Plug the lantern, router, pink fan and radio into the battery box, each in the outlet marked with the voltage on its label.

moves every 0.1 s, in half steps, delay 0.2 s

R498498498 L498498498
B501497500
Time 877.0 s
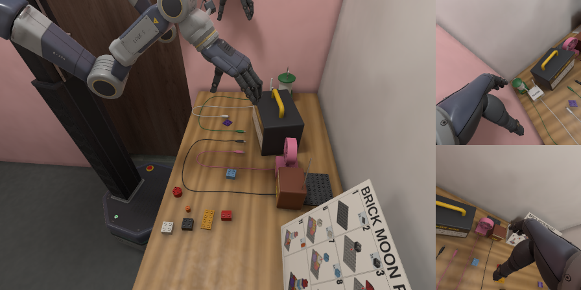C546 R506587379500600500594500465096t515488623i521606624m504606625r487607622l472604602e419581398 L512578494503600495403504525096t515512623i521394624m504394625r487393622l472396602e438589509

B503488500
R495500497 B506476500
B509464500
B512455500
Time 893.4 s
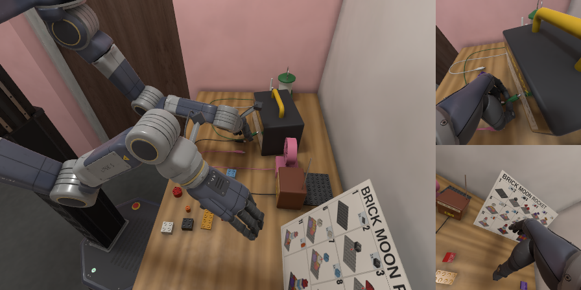C546 R499615310500600500594500465096t515488623i521606624m504606625r487607622l472604602e412609328 L522663415545589497512490401001t518466607i518444609m507455563r490457556l478458551e431620421

L481498497
L478500500
L482498499
L487498498
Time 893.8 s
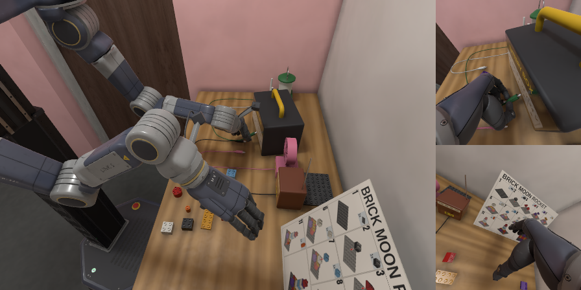C546 R499615310500600500594500465096t515488623i521606624m504606625r487607622l472604602e412609328 L520663415545589497512490401001t518466607i518445609m507455563r490457556l478458551e429621421

hold
hold
hold
hold
L480484502
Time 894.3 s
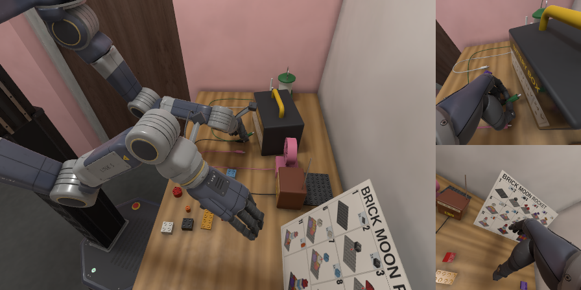C546 R499615310500600500594500465096t515488623i521606624m504606625r487607622l472604602e412609328 L518663415545589497513490401001t518466607i518445609m507455563r490457556l478458551e427622422

L463472509500504500500
L465476531504516499500
L477488555508526499500
L485496566510530500500
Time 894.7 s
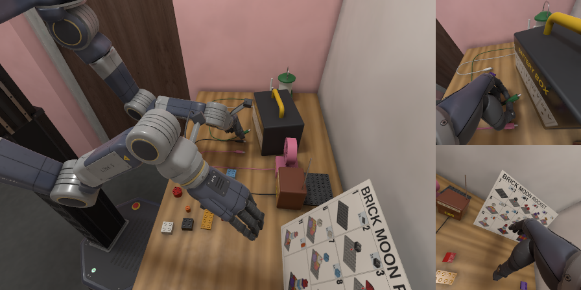C546 R499615310500600500594500465096t515488623i521606624m504606625r487607622l472604602e412609328 L514659417545589495509490401001t518466607i518445609m507455563r490457556l478458551e423623422

L489502565510530498500
L491518554508526499500
L493532542508520499500
L496540523
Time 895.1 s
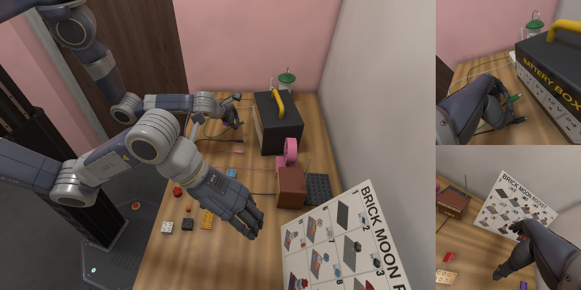C546 R499615310500600500594500465096t515488623i521606624m504606625r487607622l472604602e412609328 L511660431544589491487497401001t518466607i518445609m507455563r490457556l478458551e409626423

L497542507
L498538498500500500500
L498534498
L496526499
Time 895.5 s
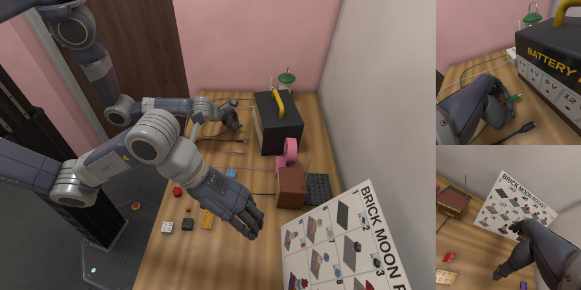C546 R499615310500600500594500465096t515488623i521606624m504606625r487607622l472604602e412609328 L510669435544590491481499402001t518466607i518445609m507455563r490457556l478458551e404627421

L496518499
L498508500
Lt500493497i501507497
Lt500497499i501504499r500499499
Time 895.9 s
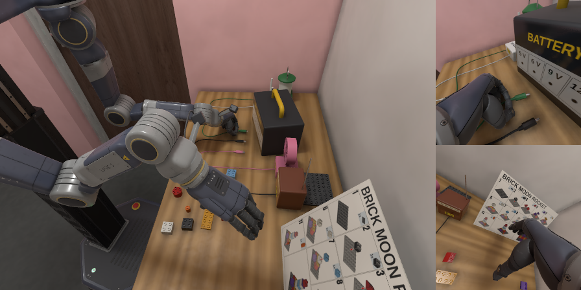C546 R499615310500600500594500465096t515488623i521606624m504606625r487607622l472604602e412609328 L510674435543590491480499402000t519462605i519449606m507455563r490457556l478458551e404627421

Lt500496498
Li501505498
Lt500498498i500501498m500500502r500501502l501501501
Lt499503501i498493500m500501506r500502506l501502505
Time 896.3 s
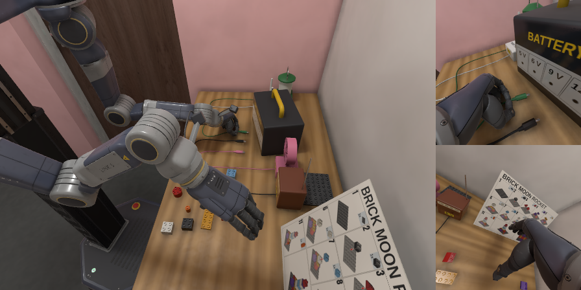C546 R499615310500600500594500465096t515488623i521606624m504606625r487607622l472604602e412609328 L510674435544590491481499402000t519462606i520449607m507455563r490457556l478458551e404627421

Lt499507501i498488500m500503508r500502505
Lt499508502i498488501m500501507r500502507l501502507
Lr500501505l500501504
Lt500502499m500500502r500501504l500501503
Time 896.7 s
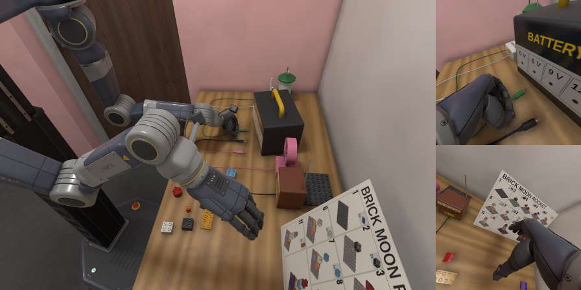C546 R499615310500600500594500465096t515488623i521606624m504606625r487607622l472604602e412609328 L510674435544590491481499402000t518465606i519443607m507457568r490459560l479460555e404627421

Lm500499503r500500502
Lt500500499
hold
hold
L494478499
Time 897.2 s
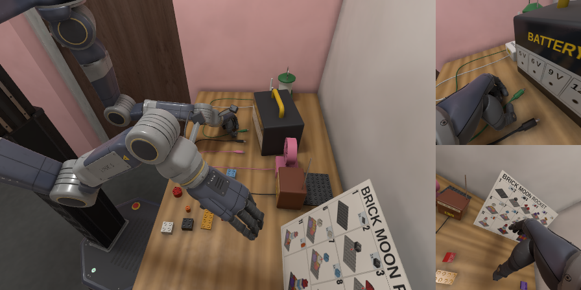C546 R499615310500600500594500465096t515488623i521606624m504606625r487607622l472604602e412609328 L510674435544590491481499402009t518470606i518436608m507457574r490460566l479461559e404627421

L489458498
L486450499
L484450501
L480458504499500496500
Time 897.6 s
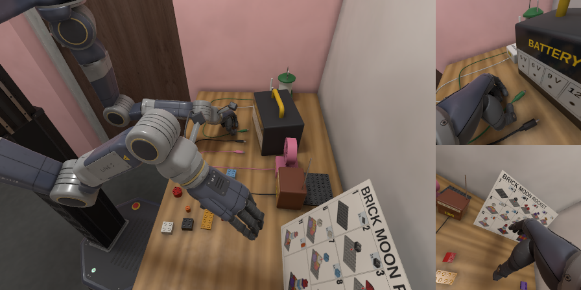C546 R499615310500600500594500465096t515488623i521606624m504606625r487607622l472604602e412609328 L510671435544590491481499402009t518470606i518436608m507456574r490460566l479461559e403627421

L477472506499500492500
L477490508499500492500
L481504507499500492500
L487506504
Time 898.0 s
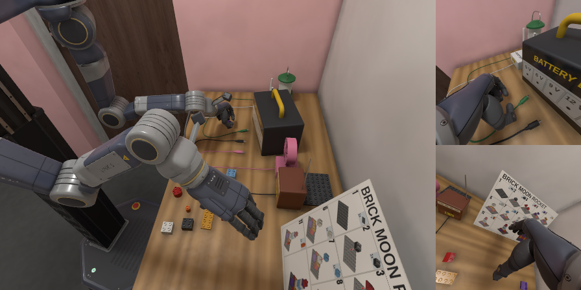C546 R499615310500600500594500465096t515488623i521606624m504606625r487607622l472604602e412609328 L505661435546588490481499402009t518470606i518436608m507456574r490460566l479461559e398627419

hold
hold
hold
hold
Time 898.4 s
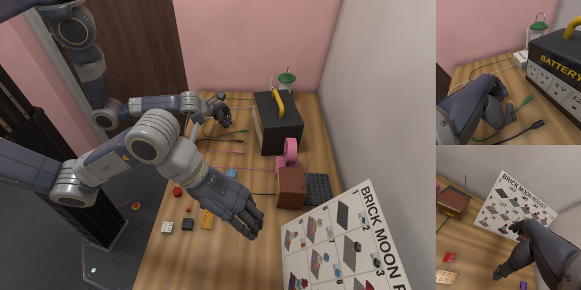C546 R499615310500600500594500465096t515488623i521606624m504606625r487607622l472604602e412609328 L503662437549587490481499402009t518470606i518436608m507456574r490460566l479461559e394627417

L511512496500488500500
L525524491500474500500
L531528490502468500500
L531530490502466500500
L527530493500470500500e578490525
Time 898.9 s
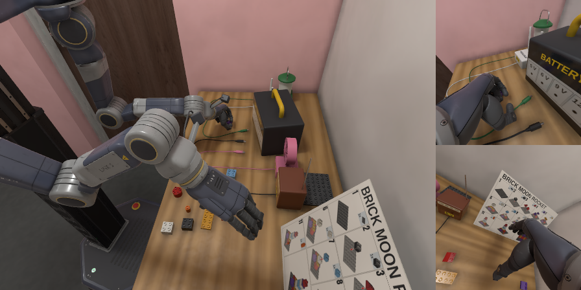C546 R499615310500600500594500465096t515488623i521606624m504606625r487607622l472604602e412609328 L506665436550587494490499400009t518470606i518436608m507456574r490460566l479461559e399627420

L523528494500474500500
L514524498500484500500
L508518497
L502510500
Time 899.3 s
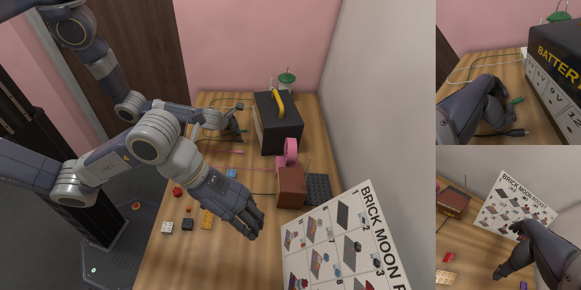C546 R499615310500600500594500465096t515488623i521606624m504606625r487607622l472604602e412609328 L513672435550587507513500401009t518470606i518436608m507456574r490460566l479461559e415625424

hold
hold
Lt500496500i501504500
Lt500495500i501505500
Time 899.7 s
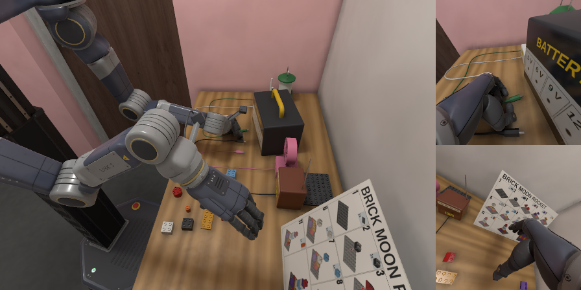C546 R499615310500600500594500465096t515488623i521606624m504606625r487607622l472604602e412609328 L514675435549587508515500401009t518470606i518436608m507456574r490460566l479461559e417625425

Li501505500
Li500505500
Li500505500
Lt500499500i500505500
Lt500501500i500501500
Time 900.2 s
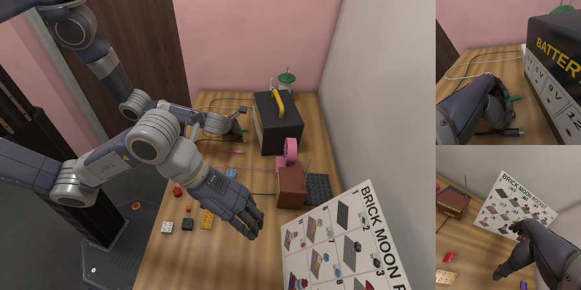C546 R499615310500600500594500465096t515488623i521606624m504606625r487607622l472604602e412609328 L514675435549587508515500401001t518465606i519441608m507456574r490460566l479461559e417625425

Lt500500499i500502498m500500499r500500499l500500499
Lm500500497r500500497l500499498
Lt500498499i500503499
Lm500500497r500500497l501500498
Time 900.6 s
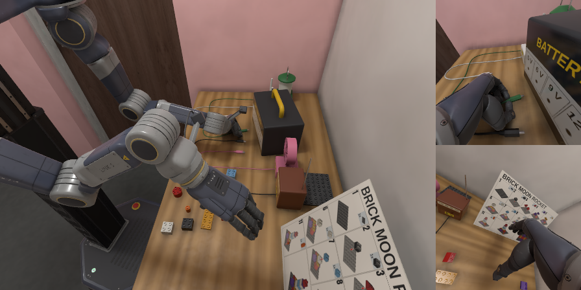C546 R499615310500600500594500465096t515488623i521606624m504606625r487607622l472604602e412609328 L514675435549587508515500401000t517466606i519444608m507456574r490460566l479461559e417625425

Lm500500497r500499498l500500498
Lt500497499r500499498
L498492500
L498470498
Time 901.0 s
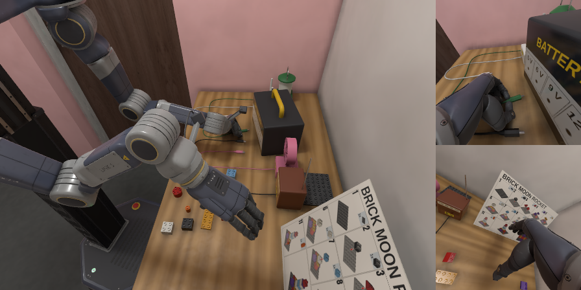C546 R499615310500600500594500465096t515488623i521606624m504606625r487607622l472604602e412609328 L514675435549587508515500401000t517466606i519445608m507456571r490460563l479461557e417625425

L497448494
L501444471496502499500
L503454447492504499500
L504474432490506500500
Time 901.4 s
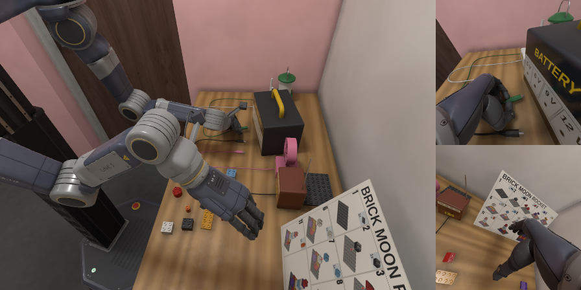C546 R499615310500600500594500465096t515488623i521606624m504606625r487607622l472604602e412609328 L514669434549587508515500401000t517466607i519445608m507456569r490459561l478460556e417625425

L505490428489506498500
L504496440491504497500
L501498461494502499500
L499498482496502501500
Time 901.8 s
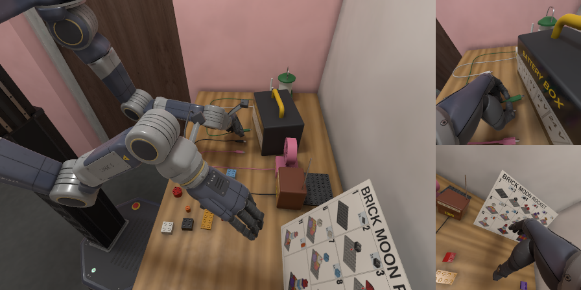C546 R499615310500600500594500465096t515488623i521606624m504606625r487607622l472604602e412609328 L515663420550586500512493401000t517466607i519445608m507456569r490459561l478460556e420624423

L499498494
hold
Li501503498m500500499r500500499l501499499
L498498500
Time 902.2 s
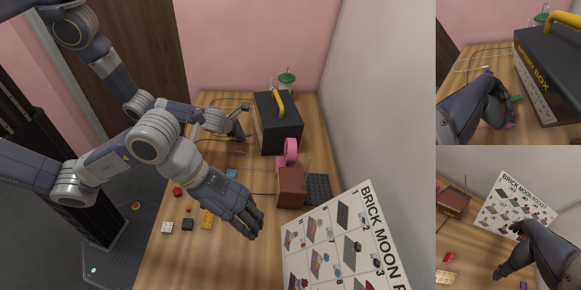C546 R499615310500600500594500465096t515488623i521606624m504606625r487607622l472604602e412609328 L516662415550586496510490401000t517466607i519445608m507456569r490459561l478460556e422624422

Lm500500498
Ll500500499
Lt501496498r500499499
L500498500
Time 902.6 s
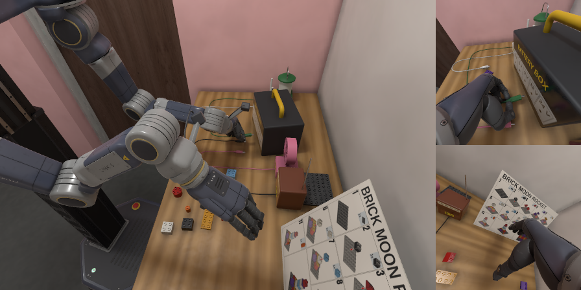C546 R499615310500600500594500465096t515488623i521606624m504606625r487607622l472604602e412609328 L516662415550586496510490401000t517466607i519445608m507456567r490459560l479459555e422624422

L512498500
L523498502i500504498
L521498502m500500499
L514498501r500500499l500500499
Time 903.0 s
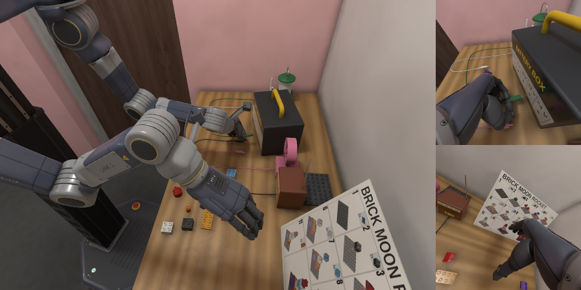C546 R499615310500600500594500465096t515488623i521606624m504606625r487607622l472604602e412609328 L518662415550586496510490401000t518465606i519445608m507456567r490458559l479460554e423623422

L510496500
L506496499
L504498499
L504498499
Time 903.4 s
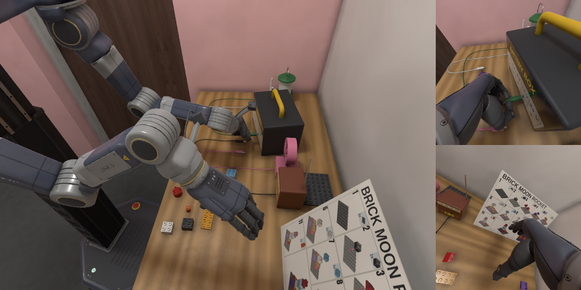C546 R499615310500600500594500465096t515488623i521606624m504606625r487607622l472604602e412609328 L521662415550586496510490401000t517465606i519445608m507456566r490458559l478460553e427622422

hold
hold
L504498499t501495498i501505497
L506498499t502491496i502508495
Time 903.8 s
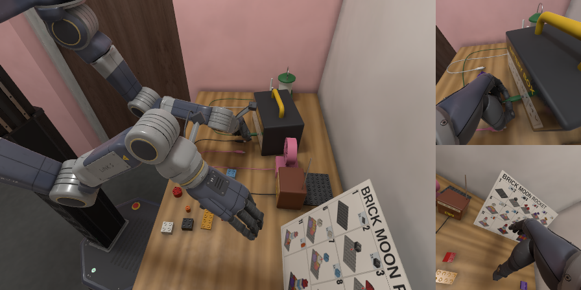C546 R499615310500600500594500465096t515488623i521606624m504606625r487607622l472604602e412609328 L521662415550587496510490401000t517465606i519445608m507456566r490458559l478460553e427622422

Lt502487494i502512493m500499499r499500499l500499499
L506498499i502512492m500499498r499499498
L508498499l500499498
L509498496t502488493i500512493m500500498r500499498
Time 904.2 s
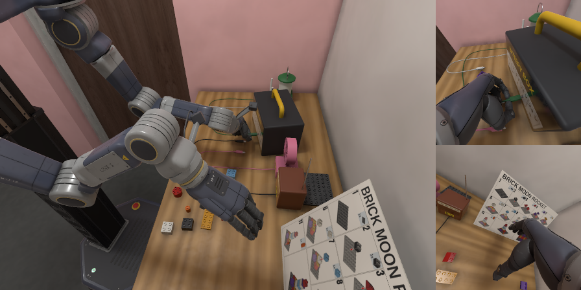C546 R499615310500600500594500465096t515488623i521606624m504606625r487607622l472604602e412609328 L522663416550587496510490401000t517464606i521446608m507456565r490458558l478459553e428622422

Lt502489494
hold
hold
L509498494
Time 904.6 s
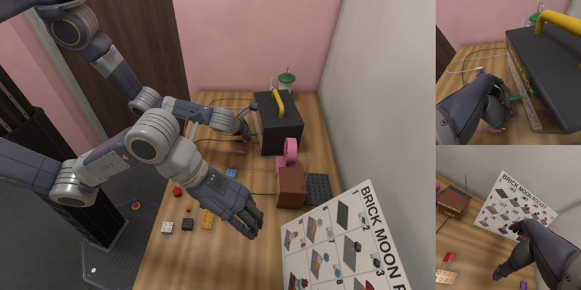C546 R499615310500600500594500465096t515488623i521606624m504606625r487607622l472604602e412609328 L522663416550587497511490401000t516462605i520446607m507455563r490457556l478458551e428621422

hold
L513498492
L515498491
L517496493
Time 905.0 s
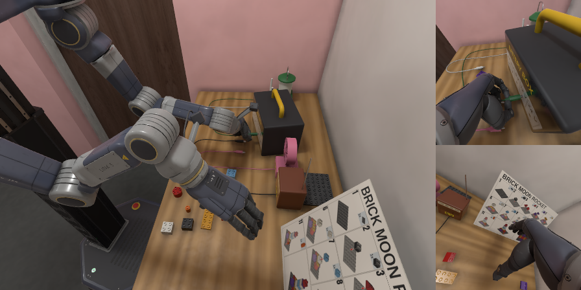C546 R499615310500600500594500465096t515488623i521606624m504606625r487607622l472604602e412609328 L522664416550587497511490401000t516462605i520446607m507455563r490457556l478458551e428621422

L519492493
L517492493500504498500
hold
hold
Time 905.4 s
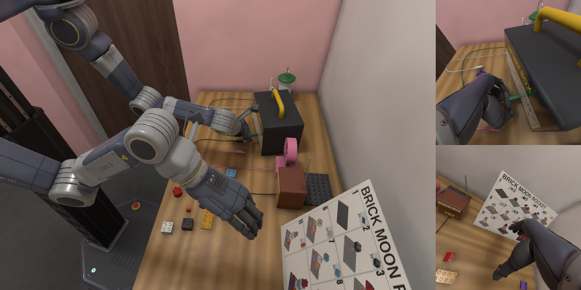C546 R499615310500600500594500465096t515488623i521606624m504606625r487607622l472604602e412609328 L522664415550587497511490401000t517462605i520446607m507455563r490457556l478458551e429621422

L519492494
L523492494
hold
hold
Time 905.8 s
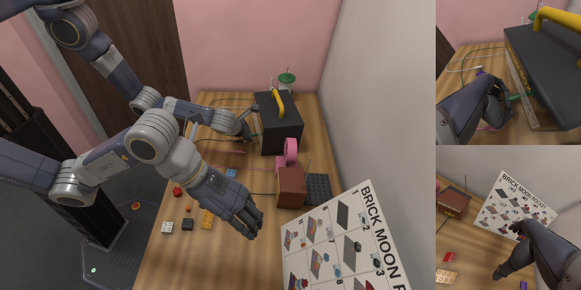C546 R499615310500600500594500465096t515488623i521606624m504606625r487607622l472604602e412609328 L523664415550587496511490401000t517462605i520446607m507455563r490457556l478458551e430621422

hold
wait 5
L509494496
L504496497
L500498498
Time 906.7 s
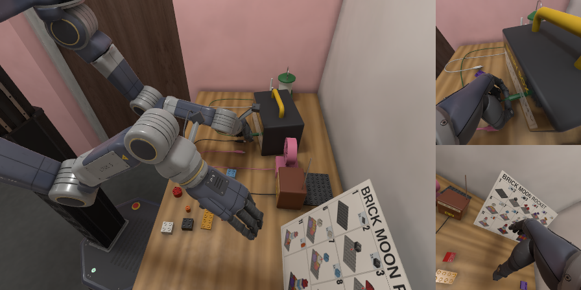C546 R499615310500600500594500465096t515488623i521606624m504606625r487607622l472604602e412609328 L523664415550587496511490401000t517462605i520446607m507455563r490457556l478458551e430621421

L496500499
L496500499
L496498499
Lt502490495i501510494
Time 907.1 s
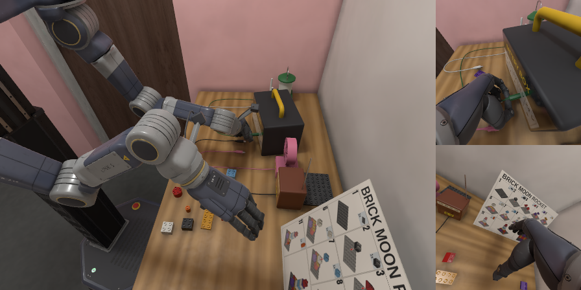C546 R499615310500600500594500465096t515488623i521606624m504606625r487607622l472604602e412609328 L523664415550586496510489401000t517462605i520447607m507455563r490457556l478458551e429621422

hold
hold
Lt502489494i502511493
hold
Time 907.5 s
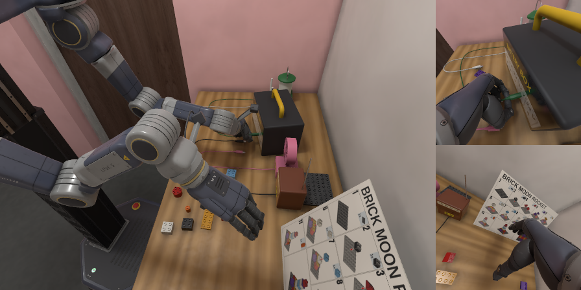C546 R499615310500600500594500465096t515488623i521606624m504606625r487607622l472604602e412609328 L523665415550586496510489401000t517460605i520449607m507455563r490457556l478458551e428622422

Lt502494497i501505496m500500502r500501502l501500501
L500496500t501503499i499495499m499501507r500501504l500501503
Lt501509502i498488500m499501506r500503507l501503506
Lt500511502i498486501m499501509r500502508l501502507
Lt500509502m500500507
Lt500503500i499496500m500499507r500500502
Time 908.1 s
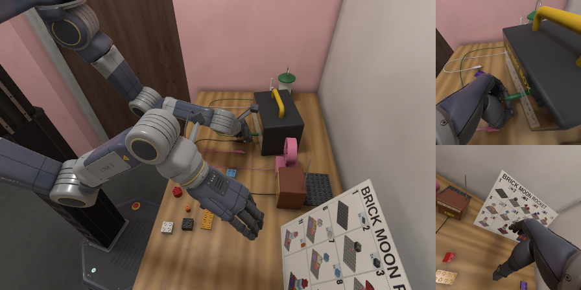C546 R499615310500600500594500465096t515488623i521606624m504606625r487607622l472604602e412609328 L523664415550586496510490401000t517463605i519444607m506456568r490459560l478460554e428621422

Li500501500r500500501l500500501
Li500501500
hold
hold
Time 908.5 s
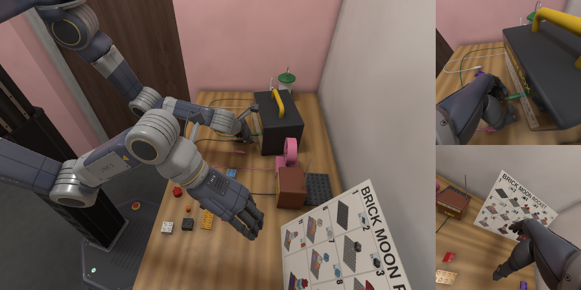C546 R499615310500600500594500465096t515488623i521606624m504606625r487607622l472604602e412609328 L523664415550586496510490401010t517471607i517435608m506457575r490460565l479461559e428621422

hold
L486476501m500500501e497500509
L472458503502502500500m500499500
L450470517506512499500m500500499
L435492532508522499500m500500498
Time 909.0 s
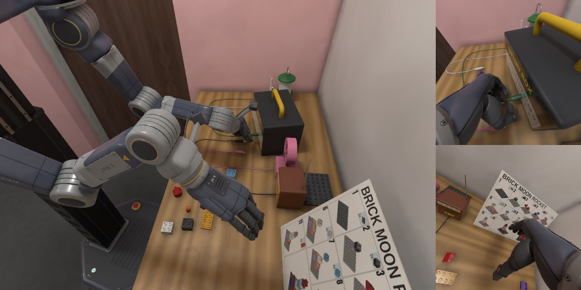C546 R499615310500600500594500465096t515488623i521606624m504606625r487607622l472604602e412609328 L521661415550586496509490401009t517470607i518435608m506456576r490460566l479461559e428621423

L430506539510526498500
L433512536512524498500
L448512528510518498500
L467508518506512499500
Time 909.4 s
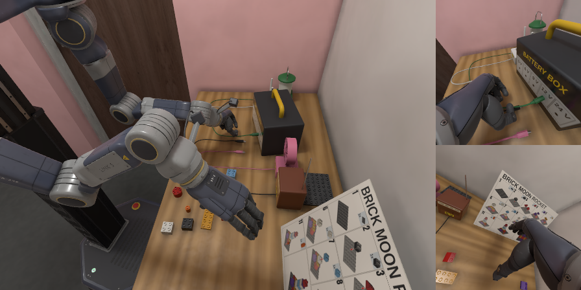C546 R499615310500600500594500465096t515488623i521606624m504606625r487607622l472604602e412609328 L509659421550586494496495400009t517470607i518436608m506456575r490460566l479461559e409626423

L483504509504506499500
hold
L498498500500500500500
L498498500
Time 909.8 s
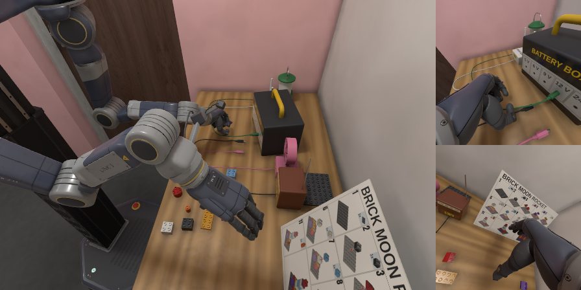C546 R499615310500600500594500465096t515488623i521606624m504606625r487607622l472604602e412609328 L502662425550587493485500401009t517470607i518436608m506456574r490460566l479461559e395627419

hold
hold
L521512506
L543526513500502500500
L540532505
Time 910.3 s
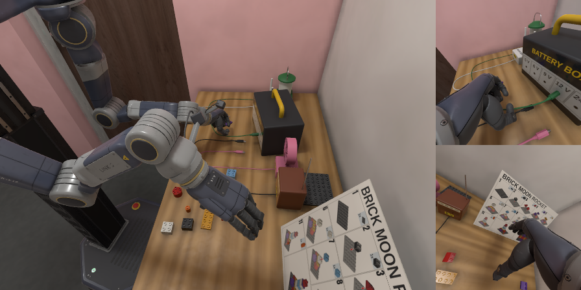C546 R499615310500600500594500465096t515488623i521606624m504606625r487607622l472604602e412609328 L502661426550587493485500401009t517470607i518436608m506456574r490460566l479461559e395627419

L523532494
L507526484
L499520482
L497518482
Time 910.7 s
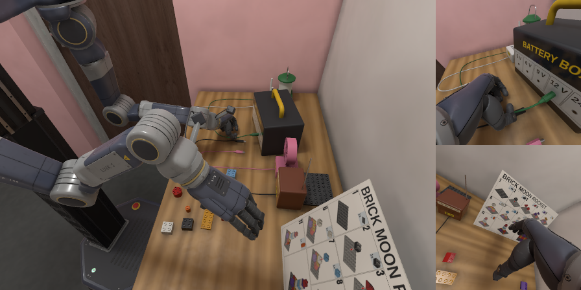C546 R499615310500600500594500465096t515488623i521606624m504606625r487607622l472604602e412609328 L510669426549587492484500401009t517470607i518436608m506456574r490460566l479461559e403627421

L497518482
L495518483
L495518485
L496514491
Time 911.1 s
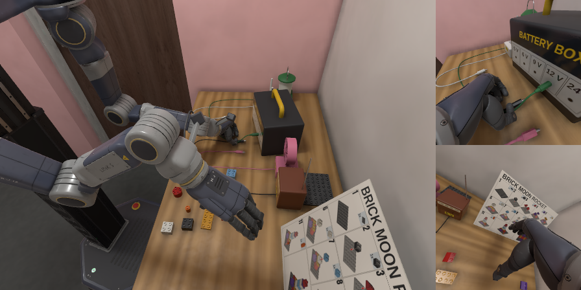C546 R499615310500600500594500465096t515488623i521606624m504606625r487607622l472604602e412609328 L510673422550586492484500401009t518469606i518436608m506456574r490460566l479461559e404627422

hold
Lt498504503
Lt498504502
Lt498504502
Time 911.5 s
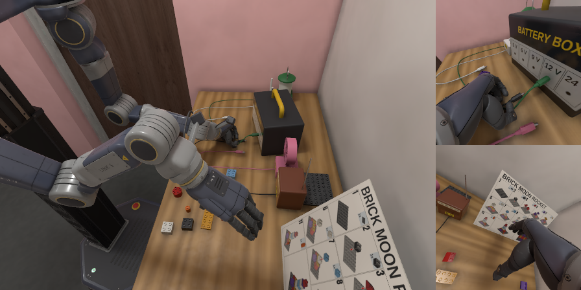C546 R499615310500600500594500465096t515488623i521606624m504606625r487607622l472604602e412609328 L510675421550586492485500401007t519469605i518436607m506456574r490460566l479461559e405627422

Ll500500501
Lt498502502i500501501
L498502498500498500500t499497500i500505500
L500500498500492500500t499496500
L502500498500488500500i501505500
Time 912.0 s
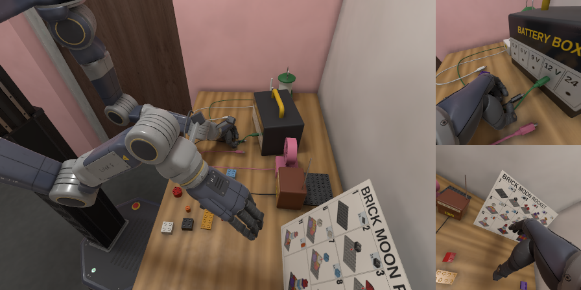C546 R499615310500600500594500465096t515488623i521606624m504606625r487607622l472604602e412609328 L510675421550586492485500401009t518470606i518436608m506456574r490460566l479461560e405627422

L502498498500488500500t500497500i501505500
L500498498500490500500t500498500i501505500
L500500498500494500500t500498500i500505500
L500500500500496500500t500499500i500503500
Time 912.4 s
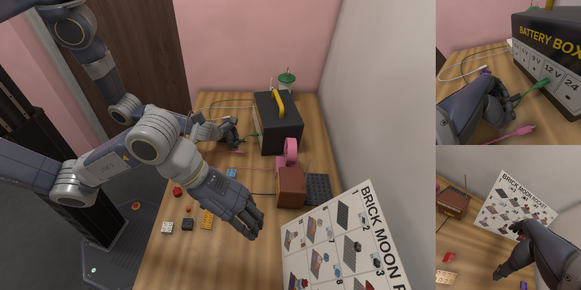C546 R499615310500600500594500465096t515488623i521606624m504606625r487607622l472604602e412609328 L510675420550587496492500400002t518466606i519442608m506456574r490460566l479461560e409626422

Lt500499499i500503498m500500499l500500499
Lt500497498i501505497m500500497r500500497l501500497
Li501504498
Lm500500497r500500497
